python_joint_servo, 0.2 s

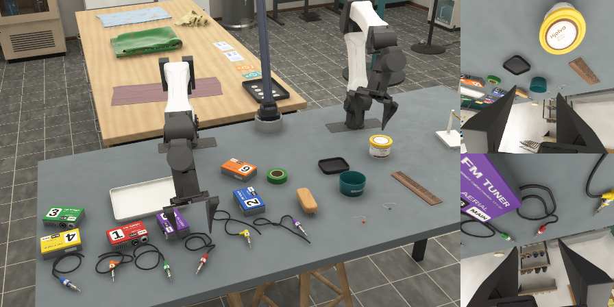R joints -4 38 73 33 84 -7, 601 -328 64, 60 6 -80, -8 100 2, 75. L joints 4 -25 125 53 69 -35, 294 246 132, 40 -39 -83, 70 72 1, 75. Camera 1529 -363 831, -85 12 -51, 17 99 -4
right.servo_j([-0.078, 0.655, 1.269, 0.580, 1.460, -0.115])
right.gripper.move(0.075)
left.servo_j([0.073, -0.443, 2.173, 0.933, 1.208, -0.611])
left.gripper.move(0.075)

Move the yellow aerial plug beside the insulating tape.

right.servo_j([0.015, 0.613, 1.330, 0.575, 1.523, -0.026])
